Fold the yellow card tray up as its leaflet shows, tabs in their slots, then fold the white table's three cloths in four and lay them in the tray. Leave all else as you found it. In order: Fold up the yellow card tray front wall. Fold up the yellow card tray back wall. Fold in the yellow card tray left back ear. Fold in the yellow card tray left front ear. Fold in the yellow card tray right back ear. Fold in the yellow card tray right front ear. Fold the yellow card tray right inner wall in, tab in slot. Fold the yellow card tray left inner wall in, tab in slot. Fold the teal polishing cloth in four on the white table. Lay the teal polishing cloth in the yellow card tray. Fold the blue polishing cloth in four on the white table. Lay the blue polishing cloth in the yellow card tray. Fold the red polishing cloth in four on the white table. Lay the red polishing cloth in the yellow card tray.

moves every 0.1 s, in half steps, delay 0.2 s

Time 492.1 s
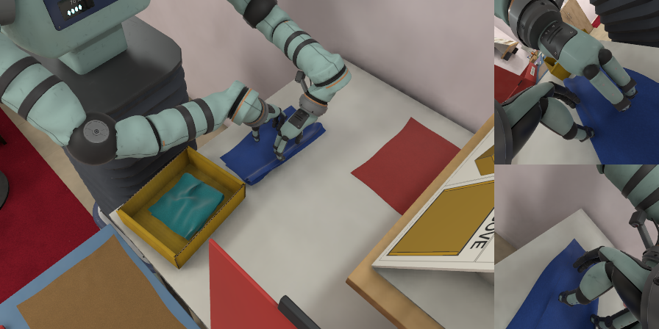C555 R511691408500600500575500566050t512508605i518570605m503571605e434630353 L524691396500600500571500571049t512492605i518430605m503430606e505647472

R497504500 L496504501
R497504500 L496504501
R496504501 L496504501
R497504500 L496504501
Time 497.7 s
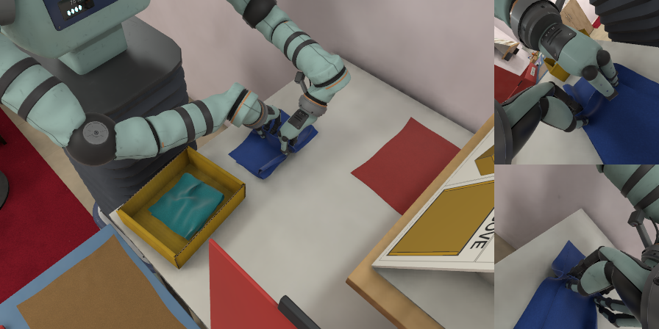C555 R511691408501600501575499566001t512529605i519541605m504544605e434631353 L524691396499600499571501571001t513473605i516459605m504458606e505648473

R496458501 L497456500i501510496
R496454501 L497454500501498502500e513488499
R496452501500498500500i498489495 L498452501
R497450500 L497452500500498500500t501483494m500507496
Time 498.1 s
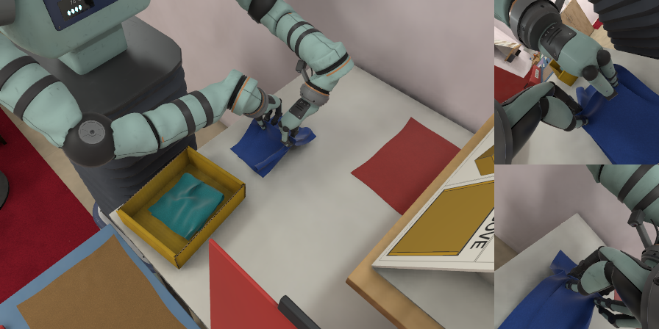C555 R511682408501600501575499566001t511529605i518541605m503543606e434627350 L524682396499600499570501571001t513472605i517459605m504457606e508645474

R496452501t503517494 L497452500i498510495
R494452500500498500500 L497452500
R496452498 L498452501500498500500
R497450500498498501500 L497450500
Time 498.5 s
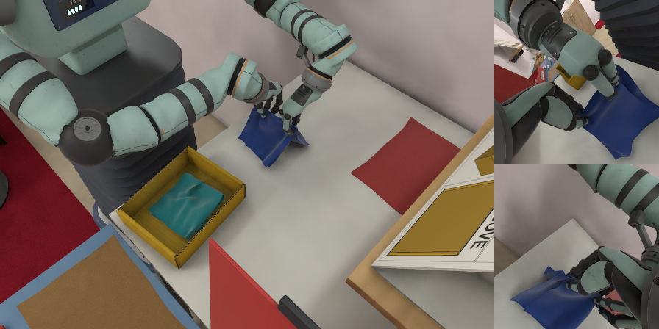C555 R511672408501600501575499567001t512529605i519541605m503543606e436622347 L524672396499600499570501572001t513472605i517459605m504458606e511642475

R496452501 L497452500
R496452501500498500500 L497452500
R494450500 L498452501502498499500e517480495
R494454500501498502500e513468497 L498454501e514482495
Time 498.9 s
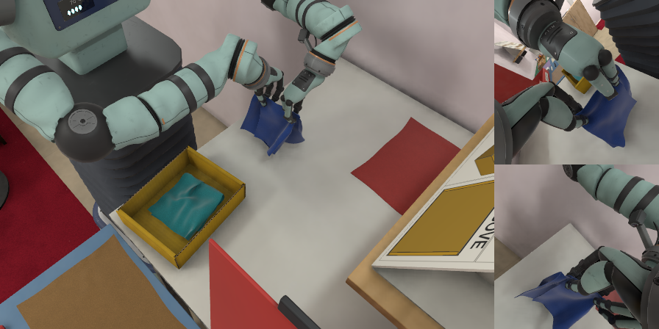C555 R511662408500600500574500568001t512529605i519541605m503543606e438616344 L524662396500600499569501573001t513472605i516459605m504458606e516637476

R496472501 L497470500
hold
hold
hold
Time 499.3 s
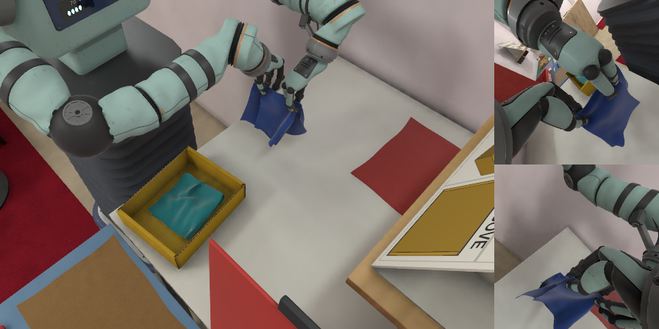C555 R511654408500600500573500568001t512529605i519541605m503543606e439611343 L524655396500600500568500573001t513472605i516459605m504458606e519633476

hold
hold
hold
hold
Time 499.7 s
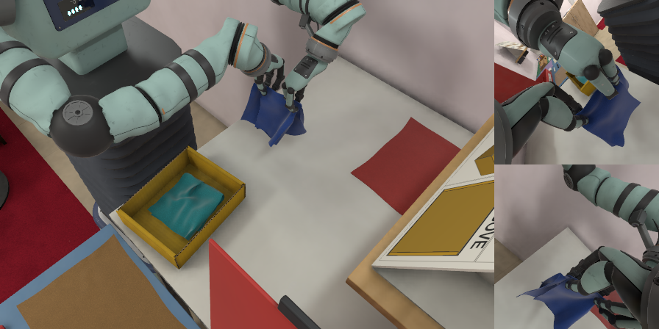C555 R511654408500600500573500568001t512529605i519541605m503543606e439611343 L524655396500600500568500573001t513472605i516459605m504458606e519633476

R497496500
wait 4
R493496498 L493496498
R477492489497498503500 L478490490497498503500
R459488478495498504500 L462486481495496504500
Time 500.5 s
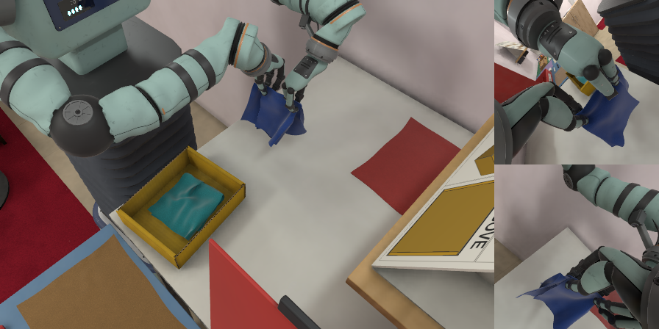C555 R511654408500600501573500568001t512529605i519541605m503543606e439611343 L524655396500600500568500573001t513472605i516459605m504458606e519633476

R451484474495496504500 L455484476495496504500
R451484474494496505500 L453484474494498505500
R452486476494496505500 L453484477494498505500
R452486476495496507500 L453484477494496505500
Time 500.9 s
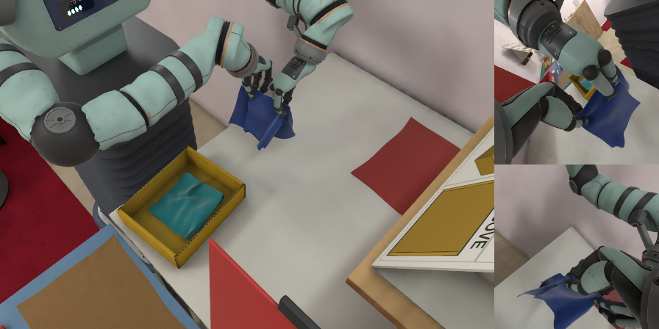C555 R502652404497600497571504570001t512529605i519541605m503543606e436609337 L516652392497600497566504575001t513472605i516459605m504458606e518634475

R452484476495496507500 L453484477494496505500e486516481
R452484476495496507500 L453486477494496505500
R452484476495496507500 L455486476494496505500
R453486474494496505500 L455486476494498505500
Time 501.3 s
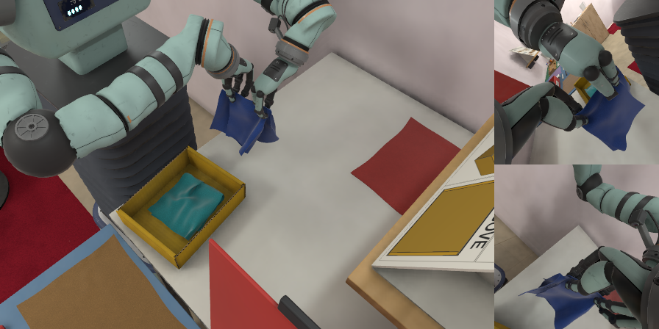C555 R492649398494600493569509572001t512529605i519541605m503543606e430605330 L506649386493599492564510576001t513472605i516459605m504458606e516637471

R459490469492498507500 L461490471494498505500
R464494465492500509500 L465494464492498507500
R467496462491500511500 L467496462490500506500
R467498462489498509500 L468496464490500506500e474522470
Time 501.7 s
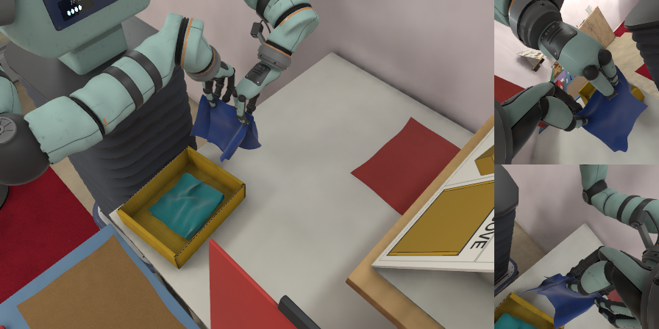C555 R483647391489599488567516572001t512529605i519541605m503543606e425600324 L498648380489599488562516577001t513472605i516459605m504457606e513639467

R467498462491498508500 L468496464490498506500
R467496462492500509500 L467496462490498506500
R467496462492500509500 L467496462491498508500
R467498462491498508500 L470498463491500508500
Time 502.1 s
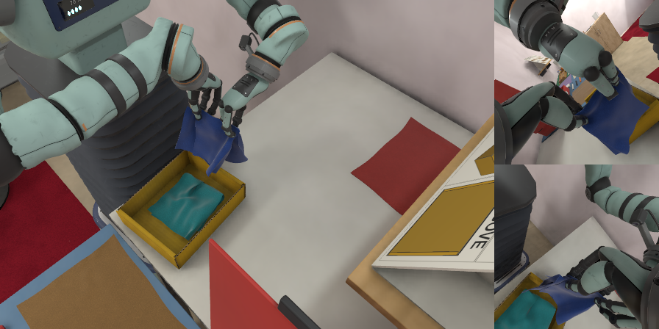C555 R476647382483597481565525571001t512529605i519541605m503543606e420596320 L491647371484597480560525576001t513472605i516459605m504457606e508643461

R468498464491498508500 L470498463490500506500
R468496464489500509500 L468498464490498506500
R470500465491500508500 L470500465490498506500e468516475
R472504468492500507500 L471502470491500505500e468516475
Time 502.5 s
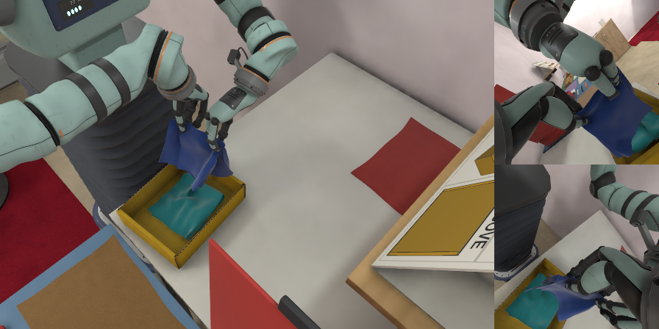C555 R470647374478594475563534570001t512529605i519541605m503543606e415592316 L484647363479594474558534574001t513472605i516459605m504457606e503646455

R472504468494500508500 L471504470491500505500e473510478
R472504468492500509500 L472504468491500505500e487502485
R474504470491500508500 L474504470492500507500e498496489
R474504470492500507500 L474504470492500507500e502494490
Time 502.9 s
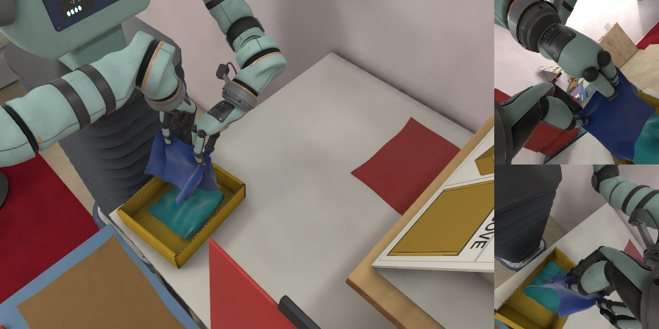C555 R464648366472591470561541568001t512529605i519541605m503543606e410590314 L478648355474591467556542572001t513472605i516459605m504457606e496649450

R474504470492500507500 L474504470491500505500e504494489
R472504468492500507500 L474504470491498505500e504494489
R474504470492500507500 L474504470492498507500e502492487
R474506470492500507500 L475504471492500507500e501492486
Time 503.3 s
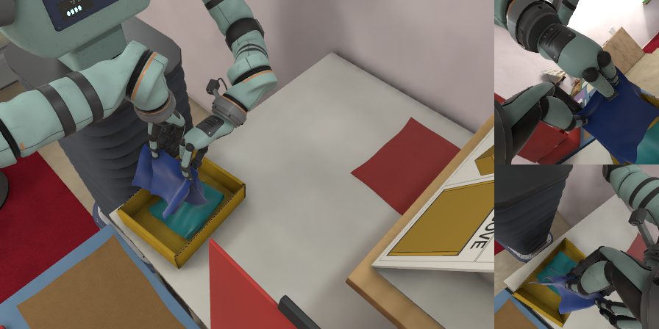C555 R458649359467588465559548565001t512529605i519541605m503543606e405588312 L473649348470588462554548569001t513472605i516459605m504457606e496648447

R476512476494500505500 L479510476493500504500e504492489
R481516482495500504500 L481516482494500502500e508492493
R484518485495500504500 L484518485495500504500e509492495
R484520485495500504500 L487518485495500504500e508492493
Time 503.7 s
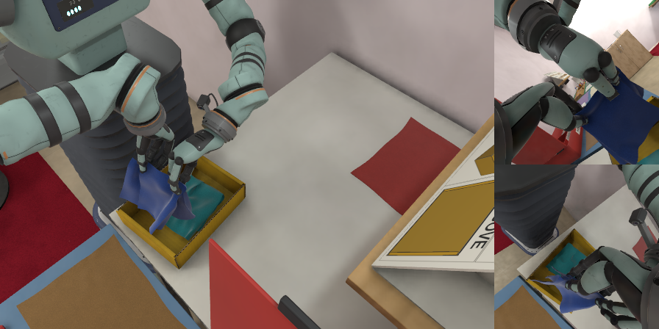C555 R454652353464584461556554563001t512529605i519541605m503543606e401587311 L468652342467584458552554567001t513471605i516458605m504457606e497647445

R485520483497500503500 L485518483496500501500e505492490
R487518485496500501500 L485516486497500503500e503492492
R489510491 L491510492498500501500e503494495
hold
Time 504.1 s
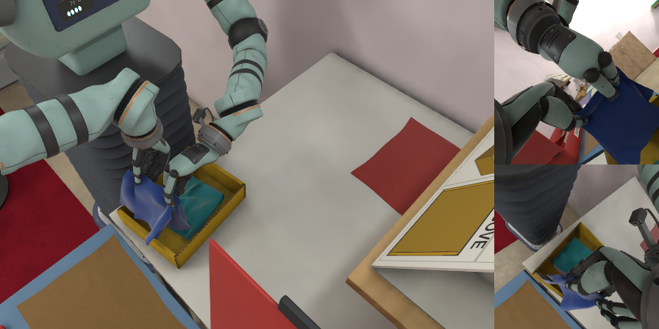C555 R451657350462582458555557561001t512529605i519541605m503543606e399590310 L465656339465582455551557565001t513471605i516458605m504457606e498645443

hold
L496496501
hold
hold
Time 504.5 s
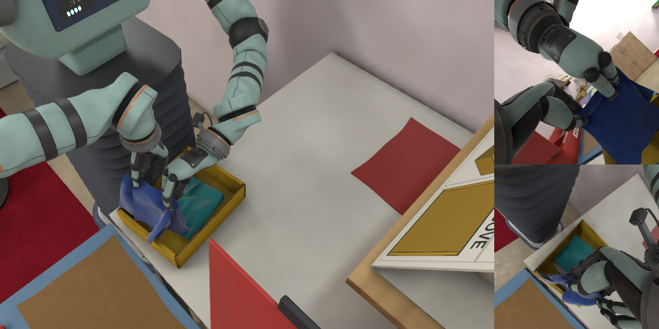C555 R450657349462582457555557561001t512529605i519541605m503543606e398590310 L465657338464582455550557564001t513471605i516458605m504457606e498645443

hold
L497498500
R497502500 L497502500
R497512500 L497512500
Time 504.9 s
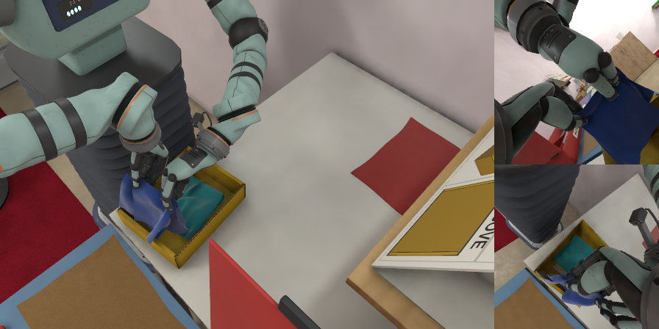C555 R450657349462582457555557561001t512529605i519541605m503543606e398590310 L465657338464582455550557564001t513471605i516458605m504457606e498645443

R496520498 L497520497
R496522498 L497522497
R496520498 L497520500
R496520498 L497520500
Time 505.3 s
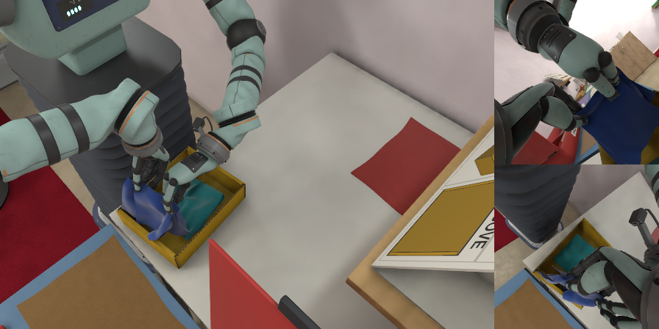C555 R450661349462582457555558561001t512529605i519541605m503543606e398592310 L465661337464582455550558564001t513471605i516458605m504457606e497646443

R500516503 L500516503
R505508512 L506506510
R510502518500500500500 L512502516
R512500519 L512500519
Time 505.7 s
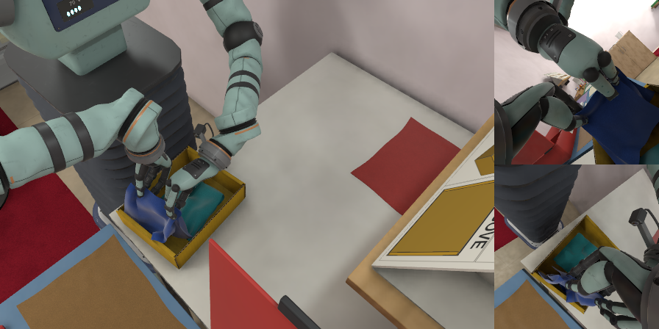C555 R451665349462582457555557561001t512529605i519541605m503543606e399595311 L465665338464582455550558564001t513471605i516458605m504457606e495647443

R510500518 L512500519
R510502518 L510500518
R510502518 L509502516
R510504518502500499500e516518510 L512506516502500499500
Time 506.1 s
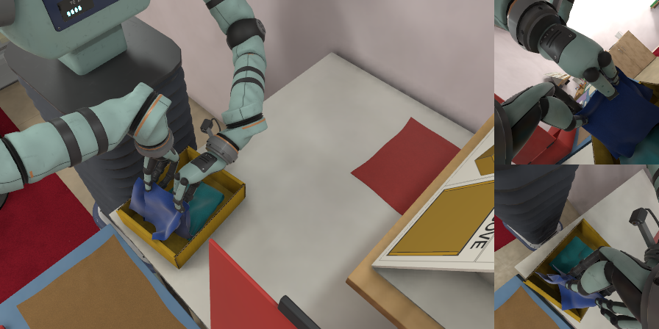C555 R454666353461582457555558561001t512529605i519541605m503543606e404597312 L468666342464582455550558564001t513471605i516458605m504457606e497648447

R510508518503500497500 L510506518503500497500
R510508518503500497500 L510506518
R510508518503500497500 L510508518503500497500
R510506518 L510508518
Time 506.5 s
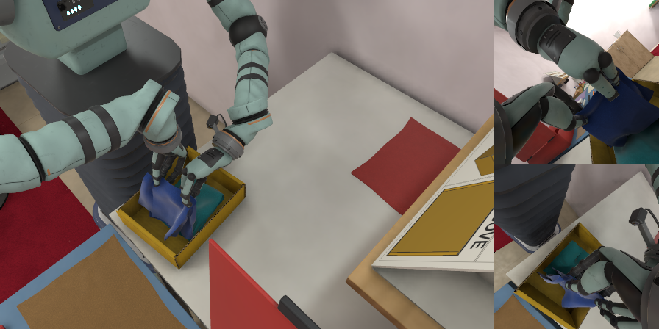C555 R457668357462583458555556562001t512529605i519541605m503543606e407599314 L471668346465583456551556565001t513471605i516458605m504457606e498648451

R509508516503500495500 L512508516503500497500
R509512516506500492500 L512512516506500495500
R508516515508500493500 L508514515508500493500
R508516515508500493500 L508514515509500492500
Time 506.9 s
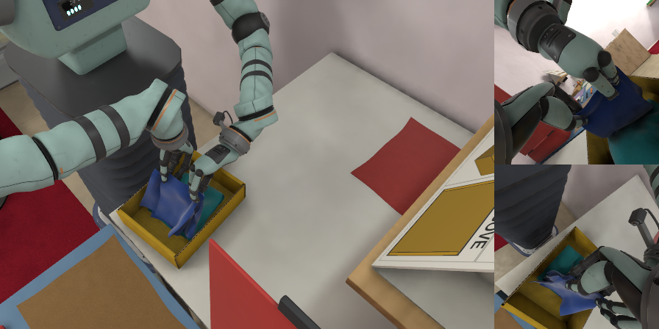C555 R460670361464585460557553563001t512529605i519541605m503543606e410602316 L475670350467584458552554567001t513471605i516458605m504457606e499648454

R508516515509500492500 L510516515510500494500
R508516515509500492500 L510516515509500495500
R508514512508500491500 L506514513509500492500
R504514510508500491500 L504514510509500492500
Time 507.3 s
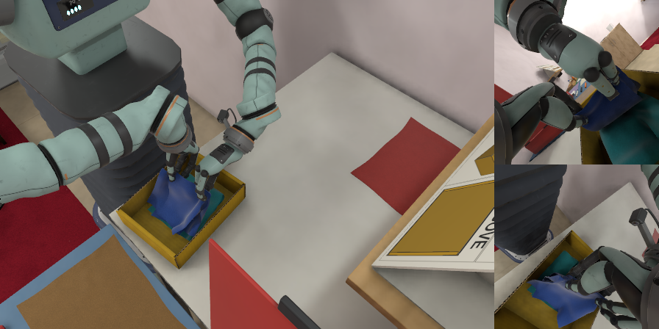C555 R463674364468589466559547566001t512529605i519541605m503543606e409607317 L477674353471588463554547570001t513471605i516458605m504457606e502647456

R501514507509500492500 L502514506509500492500
R501516507509500492500 L502514506509500492500
R502516506511500491500 L502514506511500491500
R502514506509500489500 L502514506511500491500
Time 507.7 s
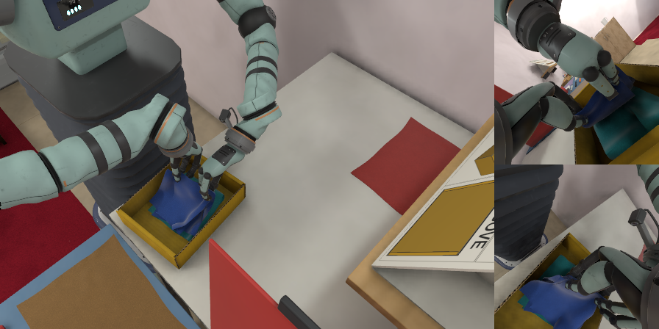C555 R465678366474592471562539569001t512529605i519541605m503543606e407612317 L479678355476592469556539573001t513472605i516459605m504457606e503646457

R500510506506500492500 L502510506508500493500
hold
hold
hold
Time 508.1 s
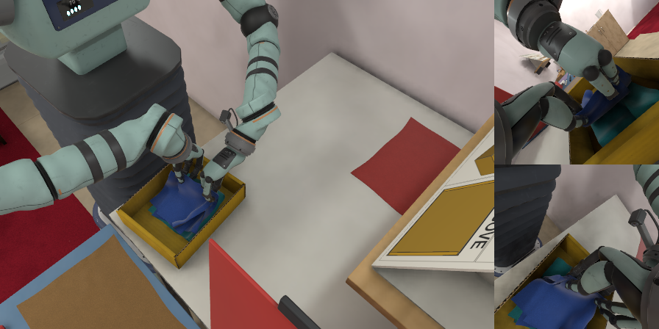C555 R466681368479595477564531571001t512529605i519541605m503543606e404616318 L480682357481595475558531575001t513472605i516459605m504457606e505645456

hold
R496500498502500499500 L496498498503500497500m500507497
R496500498505500496500t502514496i498493497m500496498 L495500497506500498500t501487496i500507497m500504497
R495500497506500495500t501504499i499504500m500504499 L495500497506500498500t500497499i501496500m499495499
R495502497505500496500i499505500m500503499 L496500498505500496500i501494500
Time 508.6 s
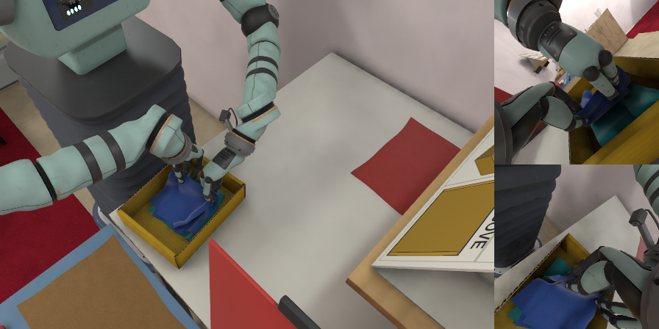C555 R466682368480595478564530571001t512529605i519541605m503543606e403617318 L480682357482596477558529576001t513472605i516459605m504457606e505645456

R496500498503500497500t501497500i499511500m500508500 Lt500504500i501488500m500490499
Rt501489500i499516499m500514500 Lt500512500i501482499m500485499
Rt501483500i499519499m500517500 L496496501t500516500i500484500m500485500
Rt500488500i500512500m500511500 Lt500510500i500490500m500491500
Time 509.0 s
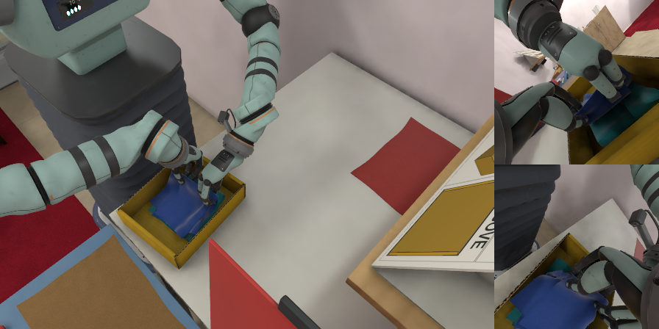C555 R465682367483597481564526572008t512529604i518549605m503550605e400618317 L480682356484596479559526576010t513472604i518450605m503449605e506644454

Rt500494500i500504501 Li500497501
Rt500499500
Ri500499500
L497496500
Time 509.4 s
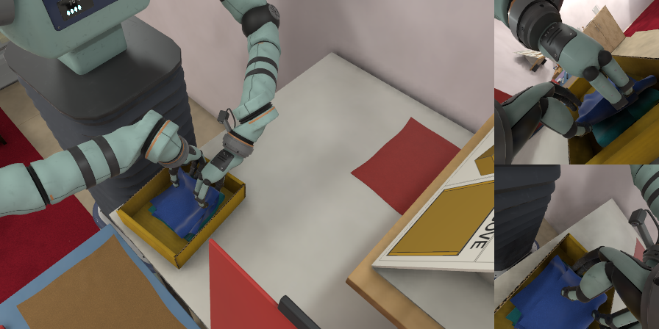C555 R465682367483597481564526572035t513516605i518563605m503563605e400618317 L480682356484596479559527576034t513484604i518437605m503437605e506644454

R497488503502500499500 L497488500503500497500
R495478504503500497500 L500480500
R497476503503500497500 L500476500503500497500t500499500
R497476503503500497500 L498474501505500496500
R497476503505500496500 L498474501505502496500
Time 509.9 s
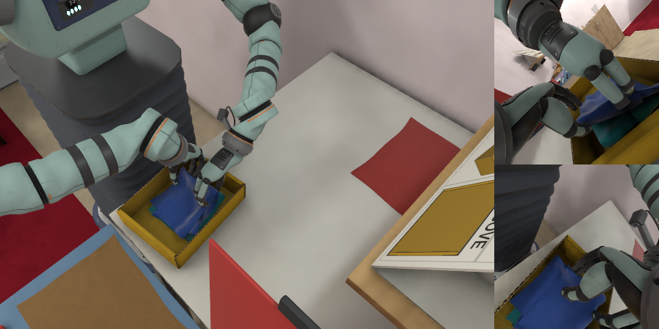C555 R465680368483597482565525572034t513516605i517563605m503563605e400617317 L480680356485597480559525577034t513485605i518437606m503437605e507642454

R497476503505500496500 L501476502503502497500
R497476503503500497500 L500476500503500497500
R497476503503500497500 L500474500503500497500
R495476504503500497500 L500474500503500497500
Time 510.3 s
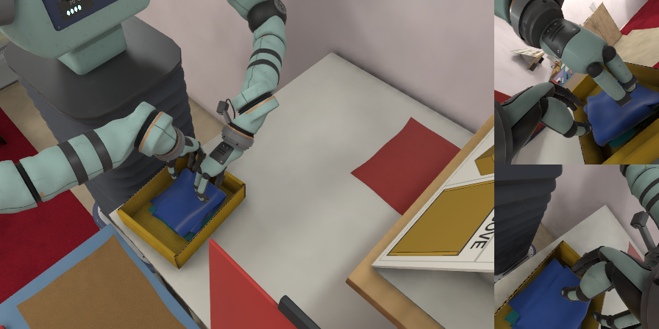C555 R465675368486598484565521573034t513516605i517563605m503563605e399615315 L481675357487598483560521577034t513484605i518437606m503437605e509639453

R497478503503500497500 L498476501503500497500
R497486503 L498484501503500497500
R497494500502500499500
hold
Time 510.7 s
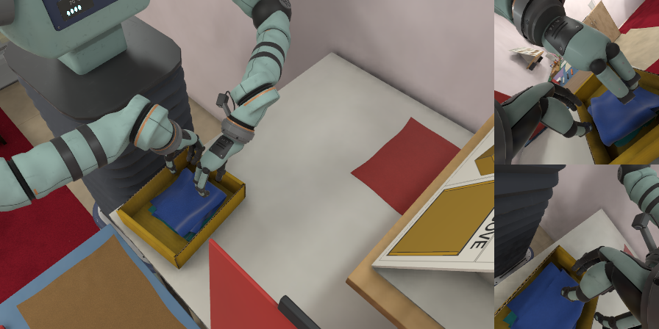C555 R465670369488598487566518573034t513516605i517563605m503563605e398613314 L481670357489598485561518577034t513484605i518437606m503437605e512636451

hold
R492486494502510499500t500497500i500503500m500502500 L524486506500488500500t500503500i500497500m500497500
R489474488502520499500 L553476512500478500500
R490472485500522497500t500495500i500505500m500505500 L560472514500474500500t500505500i500495500m500495500
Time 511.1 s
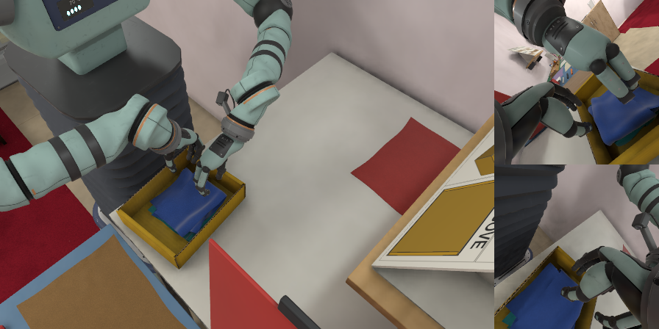C555 R465670369488598487566517573034t513516605i517563605m503563605e397612314 L481670357489598486561517578034t513484605i518437606m503437605e512635451

R488472484502522499500t500498500i500502500m500502500 L560472514500474500500t500502500i500498500m500498500
R488472484503522497500t500495500i500505500m500505500 L562470512500474500500t500505500i500495500m500495500
R490474482502524496500 L563474514500474500500
R494484481500528497500 L563486514500472500500
